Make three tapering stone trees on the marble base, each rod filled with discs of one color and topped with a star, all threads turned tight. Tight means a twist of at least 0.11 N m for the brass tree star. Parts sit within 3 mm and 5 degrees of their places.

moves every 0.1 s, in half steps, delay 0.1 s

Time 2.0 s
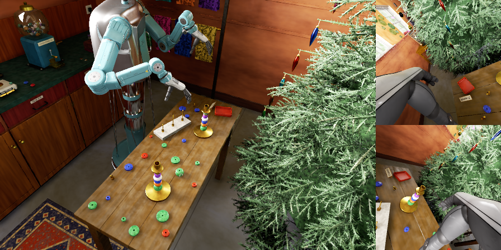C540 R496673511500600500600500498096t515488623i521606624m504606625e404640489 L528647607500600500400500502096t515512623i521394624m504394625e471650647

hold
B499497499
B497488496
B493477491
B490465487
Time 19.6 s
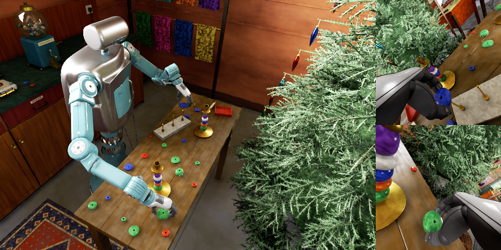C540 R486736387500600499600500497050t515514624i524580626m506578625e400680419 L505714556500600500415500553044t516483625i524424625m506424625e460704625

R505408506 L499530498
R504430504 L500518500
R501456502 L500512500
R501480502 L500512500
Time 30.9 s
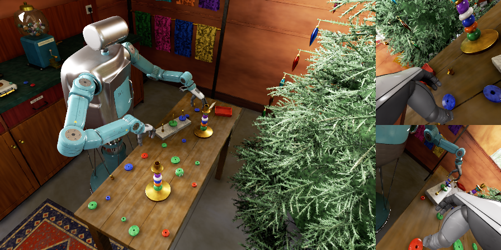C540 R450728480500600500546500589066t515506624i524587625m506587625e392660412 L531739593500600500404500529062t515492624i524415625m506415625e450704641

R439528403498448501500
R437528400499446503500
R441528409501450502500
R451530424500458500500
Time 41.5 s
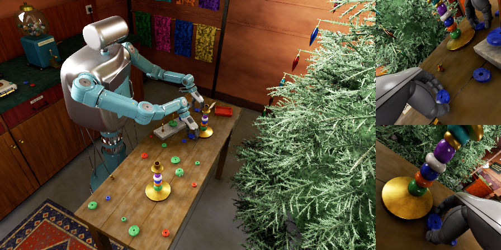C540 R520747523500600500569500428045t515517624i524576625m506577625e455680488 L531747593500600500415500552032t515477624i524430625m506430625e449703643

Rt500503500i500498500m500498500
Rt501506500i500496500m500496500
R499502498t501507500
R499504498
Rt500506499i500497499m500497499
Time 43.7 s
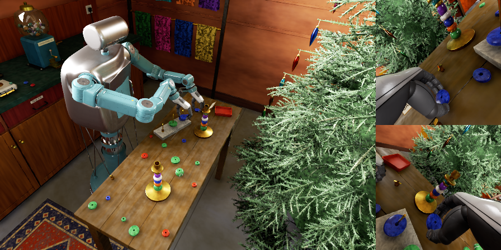C540 R505715545500600500597500477038t515520624i523573625m506573625e459665481 L531747593500600500415500552032t515477624i524430625m506430625e449703643

R496450564500462500500
R498472541500476500500
R499496521501488502500
R502504508
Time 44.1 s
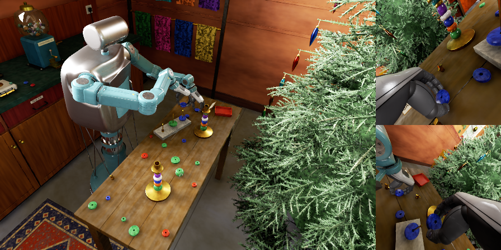C540 R504708555500600499600500496038t515520624i523573625m506573625e460662485 L531747593500600500415500552032t515477624i524430625m506430625e449703643

R502504504502498499500 Lt501494499m500503499
hold
R500500500
R500500500
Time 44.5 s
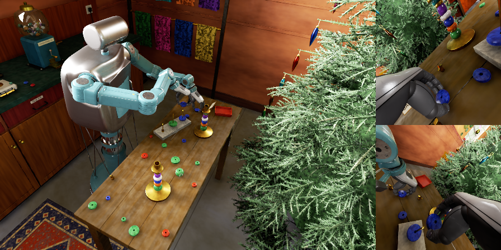C540 R505709556500600500600500497038t515520624i523573625m506573625e460662485 L531747593500600500415500552032t515477624i524430625m506430625e449703643

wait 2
R501508502
R501518502
R500532504
R500540504
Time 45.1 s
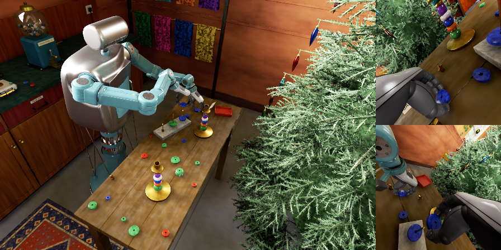C540 R505712556500600500600500497038t515520624i523573625m506573625e460664486 L531747593500600500415500552032t515477624i524430625m506430625e449703643

R500536504
R501526502
R500516500
R500512500
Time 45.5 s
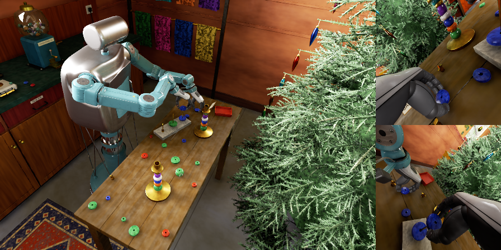C540 R505718557500600500600500497038t515520624i523573625m506573625e459668486 L531747593500600500415500552032t515477624i524430625m506430625e449703643

R500512500
R500516500
R500522500e499504503
R500530500e497510504
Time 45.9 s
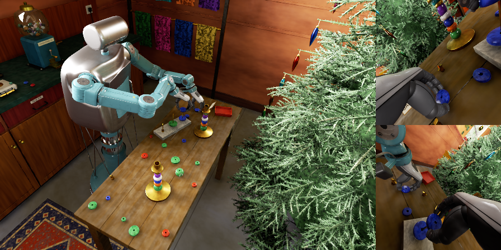C540 R504722557500600500600500497038t515520624i523573625m506573625e459669486 L531747593500600500415500552032t515477624i524430625m506430625e449703643

R500546500e491538504
R500562500e485552505
R502554499
R500532500
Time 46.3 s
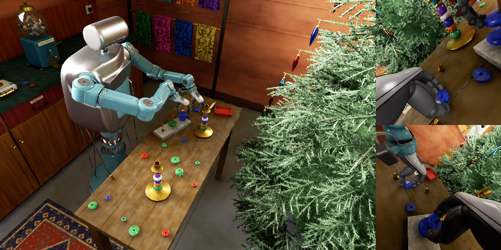C540 R505732557500600500600500497038t515520624i523573625m506573625e456677487 L531747593500600500415500552032t515477624i524430625m506430625e449703643

R500518500
hold
R500504500
Re496510500
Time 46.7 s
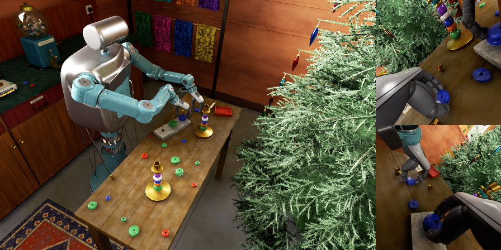C540 R505735557500600500600500497038t515520624i523573625m506573625e456678488 L531747593500600500415500552032t515477624i524430625m506430625e449703643

hold
hold
Rt500505499i500498500
Rt500502500i500499500m500499500
R500500500t500499500i500501500m500501500
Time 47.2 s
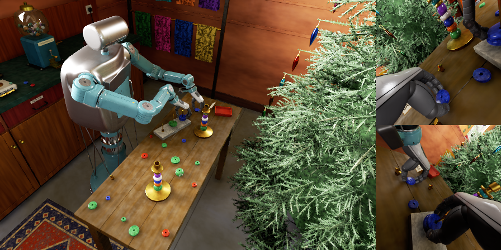C540 R504735557500600500600500497039t515519624i524573625m506573625e455679488 L531747593500600500415500552032t515477624i524430625m506430625e449703643

R500498500t500499500i500501500m500502500
Rt500498500i500502500m500502500
R503496501t500497500i500503500m500503500 L500500500
R503486501t500494500i500506500m500506500 L500490500
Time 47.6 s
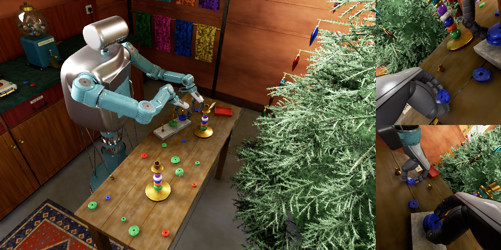C540 R505734557500600500600500497045t515516624i524576625m506576625e455679488 L531747593500600500415500552032t515477624i524430625m506430625e449703643

R500472500t500489500i500511500m500511500 L499476498
R497448499t500487500i500513500m500513500 L496452491
R496428496i500510500m500510500 L486434480
R477426476 L468426453
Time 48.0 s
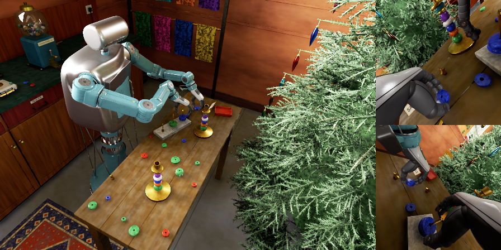C540 R504722556501600500600499497071t515504624i524589625m506590625e457675486 L529736590500600500415500552032t515477624i524430625m506430625e450701644

R455442451i500502500 L450428431
R434474425e492494417 L440430416
R425502408e481506402 L440432414
R434518394e468512391 L440432414
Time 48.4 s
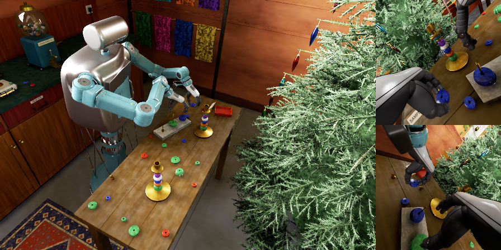C540 R490718540501600500600499497073t515502624i524590625m506590625e455673470 L516721573500600500415500552032t515477624i524430625m506430625e454702639

R454520384e455508386 L441434417
R479520376e445500384 L448440427
R500522373e436492389 L459452440
R517522376e432488400 L474478461
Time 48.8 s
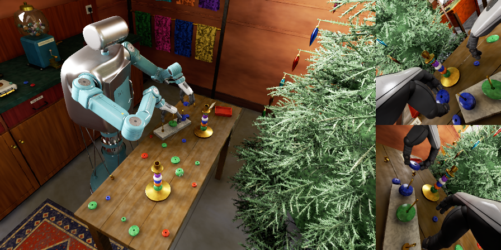C540 R487721517501600500600499497073t515502624i524590625m506590625e444674446 L507710560500600500415500552032t515477624i524429625m506430625e461702628

R526520378e430484412 L487496482
R528520377e429484424 L495504494
R528518377e431480434 L498502496
R529520378 L499502498
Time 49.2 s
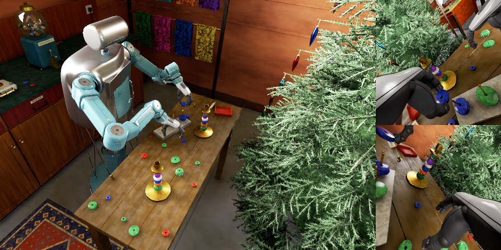C540 R492726491500600500600500497073t515502624i524590625m506590625e429670429 L505710557500600500415500552032t515477624i524429625m506430625e461703625

R528526386
R522546413
R514560446
R504552476
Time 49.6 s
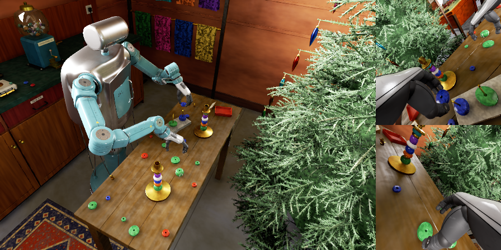C540 R497736472500600500600500497073t515502624i524590625m506590625e420670423 L505710557500600500415500552032t515477624i524429625m506430625e461703625

R501532493
R500516500 L500500500
R501510502
hold
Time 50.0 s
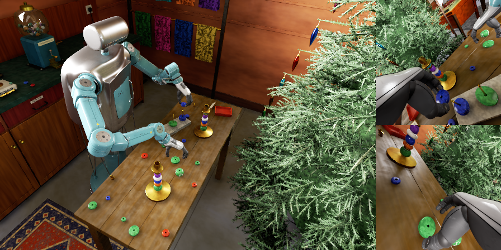C540 R497739472500600500600500497073t515502624i524590625m506590625e420673424 L505710557500600500415500552032t515477624i524429625m506430625e461703625

hold
Lt500495500i500503500
hold
R500500500
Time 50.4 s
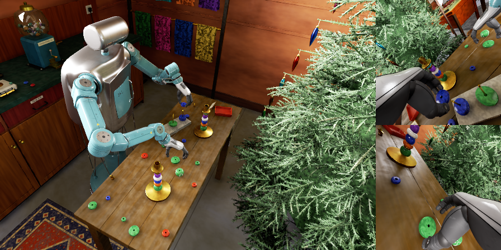C540 R497739472500600500600500497073t515502624i524590625m506590625e420673424 L505710557500600500415500552032t515477624i524430626m506430625e461703625

Lt500494499i500503499m500504499
Rt500504500i500497500m500497500
R500506500t500509500i500491500m500492500 L499506498
R498516501t500513500i500488500m500488500 L498514496
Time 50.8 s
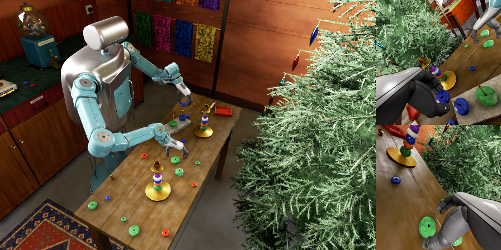C540 R497740472500600500600500497062t515508624i524585625m506586625e420673424 L505711557500600500415500552032t515477625i524430625m506431625e461703625

R498528501t500512500i500488500m500488500 L498526496
R497534499t500501500i500499500m500499500e504510507 L496534497
R497530499t501505500i500498500m500498500 L496530497
R500520500t500502500i500497500m500496500 L499520498
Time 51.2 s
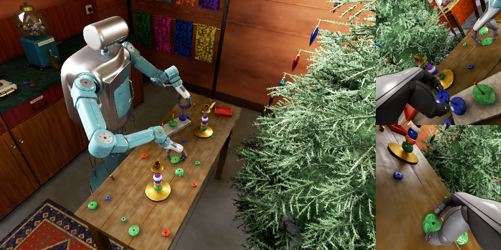C540 R497746472500600500600500497050t515514624i524579625m506580625e420675425 L505717556500600500415500552032t515477625i524430625m506431625e458705626

R500512500t500504500i500495500m500495500 L500514500
Rt500501500i500499500m500500499 L500512500
Rt500505500m500500499 L502514499
Rt501507499i500499499m500499499 L502516499
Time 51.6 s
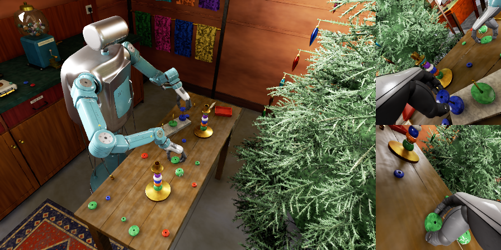C540 R497747472500600500600500497046t515516624i524577625m506577625e421675425 L505720556500600500415500552032t515477625i524430625m506431625e457706627

Ri500497500m500497500 L500520500
Rt501507499 L500524500
R500504500 L500538500
R500502500t500507500m500497500 L500550500
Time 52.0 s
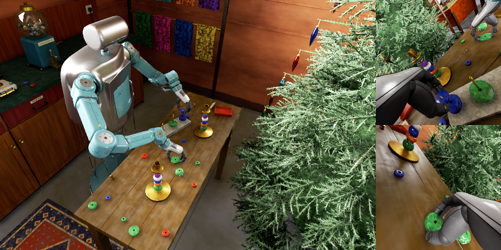C540 R497747472500600500600500497045t515516624i524576626m506576625e420675425 L504727556500600500415500552032t515477624i524430625m506431625e454708628

L500544500
L500528500
L500514500
hold
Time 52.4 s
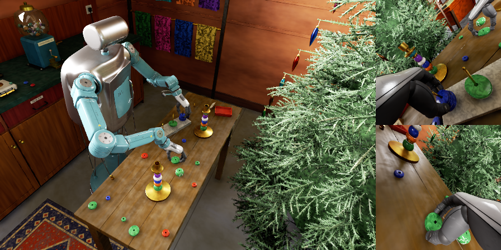C540 R497747472500600500600500497045t515517625i524576626m506576625e421675425 L504732556500600500415500552032t515477624i524430625m506431625e451709629

L500502500
hold
hold
R500492500 Lt500496500i500502500m500502500
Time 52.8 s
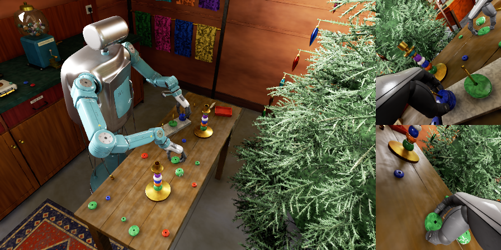C540 R497747472500600500600500497045t515517625i524576626m506576625e421675425 L504732556500600500415500552032t515477624i524430625m506431625e451709629

R498478501 Lt500501500i500501500m500501500
R498454510500498500500 L500498500i500499500m500499500
R497438526 Lt500502500i500498500m500498500
R495434558500494500500 L500498500t500502500i500497500m500497500
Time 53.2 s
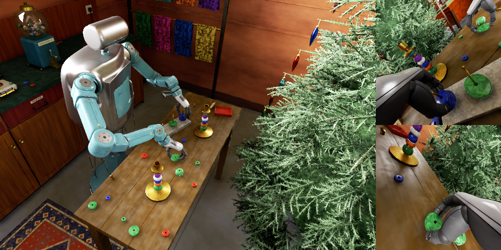C540 R496738474500600500600500498044t515517625i524576626m506577625e421672424 L504732556500600500415500552035t515479625i524429625m506429625e451709629

R493438590500490500500e545486523 L502496499t500503500i500497500m500497500
R491442607498488501500e557488534 L502488499t500508500i500491500m500492500
R488444611498488501500e561490541 L500476500t500510500i500490500m500490500
R488444611500488500500e562492549 L498456501m500491500
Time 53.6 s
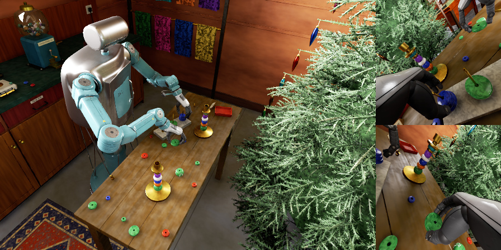C540 R494724498500600499600500507044t515517625i524576626m506577625e432670431 L504728556500600500415500552052t515487625i524420625m506420625e452709628

R487444609500488500500e565486555 L502444504t500504500
R489444608500488500500 L512462525i499498500
R490444610501488502500 L524494548
R490446610501488502500 L530536565
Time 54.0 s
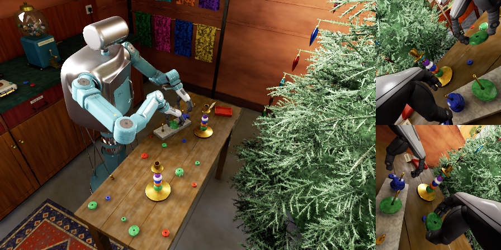C540 R492712521500600500599500516044t515517625i524576626m506577625e445667444 L508723563500600500415500552058t515490625i524417625m506417625e455706631

R490448605500488500500 L532564569
R490454592502490499500e543476573 L527570558
R493462575502492499500 L519560542
R496482546500494500500 L511544522
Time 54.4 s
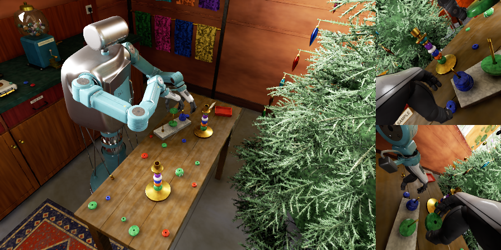C540 R490704538500600500598500522044t515517625i524576626m506577625e455663459 L513735573500600500415500552058t515490625i523417625m506417625e448706640

R498498523 L504528507
R499506507 L500514500
R499504503 L499508498
hold
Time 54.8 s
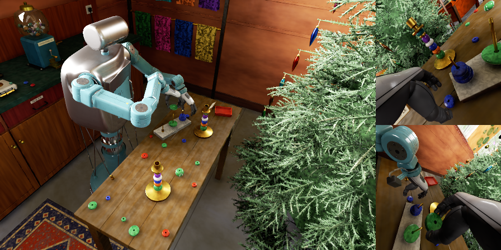C540 R490704541500600500597500523044t515517625i524576626m506577625e456663462 L513739574500600500415500552058t515490625i523417625m506417625e446706641

hold
L500500500
R500500500
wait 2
R498510501 L499506503t501495500i500506500m500505500
R499522503 L499516503t501489500i500511500m500511500
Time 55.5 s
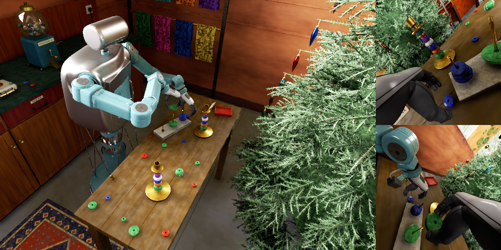C540 R489705541500600500597500523044t515517625i524576626m506577625e456664462 L513740574500600500415500552056t515489625i523418625m506417625e446707641

R500536504 L498528501t500489500i500512500m500512500
R500546504 L498534501t500489500i500512500m500512500
R499542503 L500530500t500490500i500505500m500505500
R500530500 L500522500t500496500i500505500m500505500
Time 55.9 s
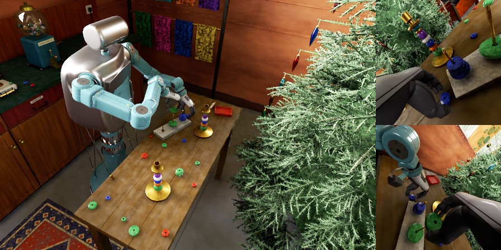C540 R489713542500600500597500523044t515517625i524576626m506577625e455669463 L513746574500600500415500552029t515476625i524432625m506431625e444708641

R500518500 Lt500495499i500503500m500503500
R500512500 Lt500497499i500502500m500501500
R500512500 Lt500494498i500503499m500502499
R500516500 Li500502499
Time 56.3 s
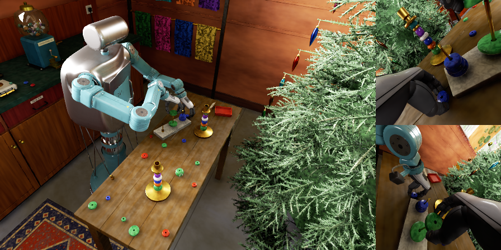C540 R489716542500600500597500523044t515517625i524576626m506577625e454670463 L513747574500600500415500552027t515475625i524433626m506433625e444708640

R502518499 Lt501492498i500504499m500503499
R502522499e499504498 Lt501493499
R502536499t501506499i499496499m500496498
R500550500
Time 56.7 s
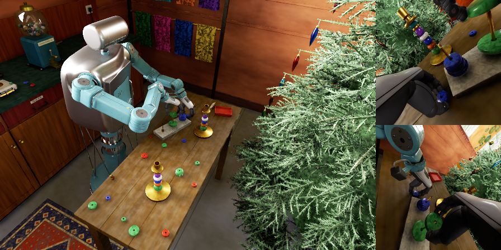C540 R489721542500600500597500523044t515517625i524576626m506577625e454672463 L513747574500600500415500552025t515474624i524433625m506434625e444708640

R500558500 L500502500
R500558500
R500542500
R500524500
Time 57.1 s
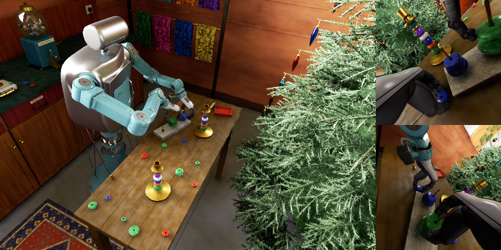C540 R489733541500600500597500523044t516516625i524575625m506576624e452679463 L513747574500600500415500552025t515474624i524433625m506434625e444708640

R500510500
R500506500
hold
hold
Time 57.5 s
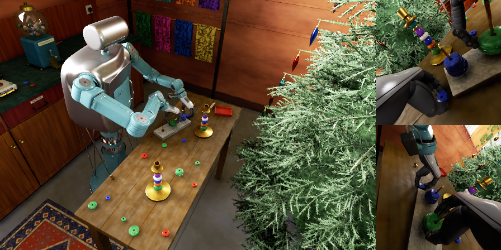C540 R489735542500600500597500523044t516516625i524575625m506576624e451680464 L513747574500600500415500552025t515474624i524433625m506434625e444708640

hold
Rt500504500i500499500m500499500
Rt500500501i500499500m500499500
R500500500t500499500i500501500m500501500
Rt500498500i500502500m500502500
R500498500t500498499i500503500m500503500 L500494500
R500494500t500497500i500503500m500503500 L500480500
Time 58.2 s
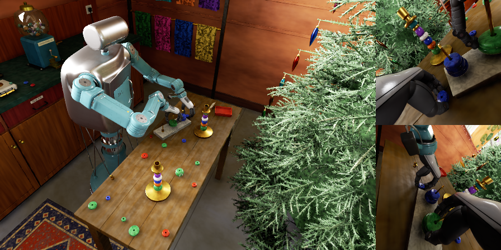C540 R489735542500600500597500523049t515514625i524577625m506578625e451680464 L513746574500600500415500552025t515474624i524433625m506434625e444708640

R500484500t500492500i500509500m500508500 L499456498
R500468500i500509500m500508500e507478496 L496438491
R502440499m500507501e513462496 L488420472
R502418495e513454491 L481410456
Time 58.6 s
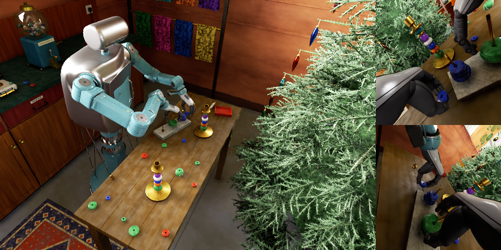C540 R489728542500600500597500523064t515507625i524586625m507586625e453675463 L512734572500600500415500552025t515474624i524433625m506434625e448706640

R511416468500502500500e504452471 L475408445
R520426437500504500500 L475410445
R530458403500508500500 L478422451
R537488381500510500500 L482440460
